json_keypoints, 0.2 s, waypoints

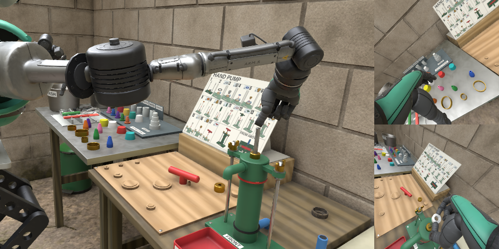R 544 -485 304, -17 24 -96, 84 54 -2, 9, tips 17 29 106, 18 62 108, 6 44 67, -10 42 60, -21 41 54. L 384 349 242, 0 0 -100, -100 0 0, 96, tips 15 12 123, 21 -106 124, 4 -106 125, -12 -107 122, -28 -104 102. Camera -24 -956 501, 58 77 -27, 81 -59 6
{"right": {"points": [564.5, -513.6, 418.8, 531.4, -492.8, 304.5, 555.9, -477.2, 303.9], "thumb": [17.4, 29.0, 106.1], "index": [18.3, 62.1, 107.9], "middle": [6.2, 44.0, 67.1], "ring": [-10.0, 41.9, 59.7], "little": [-21.4, 40.7, 53.7]}, "left": {"points": [384.1, 348.7, 361.5, 326.0, 348.7, 241.6, 442.0, 348.7, 241.5], "thumb": [15.1, 12.0, 123.1], "index": [21.1, -105.7, 124.2], "middle": [4.0, -106.2, 125.3], "ring": [-12.5, -106.9, 121.5], "little": [-28.1, -104.4, 102.2]}}

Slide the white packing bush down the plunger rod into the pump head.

{"right": {"points": [563.8, -514.4, 413.4, 532.9, -492.0, 298.9, 555.2, -477.8, 298.7], "thumb": [17.3, 29.8, 105.4], "index": [18.9, 58.5, 106.3], "middle": [6.3, 44.0, 67.4], "ring": [-10.1, 41.9, 60.0], "little": [-21.3, 40.0, 54.1]}, "left": {"points": [383.9, 348.7, 361.6, 325.8, 348.6, 241.6, 441.8, 348.8, 241.5]}}
